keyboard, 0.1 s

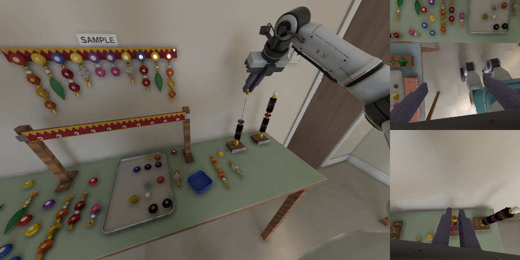R 238 166 589, -6 81 58, 100 0 10, 16. L -323 132 -32, 0 100 0, 90 0 43, 128. Head -26 33. Camera 510, 0 55 83, 100 0 0

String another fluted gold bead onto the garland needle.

R> f3 x2
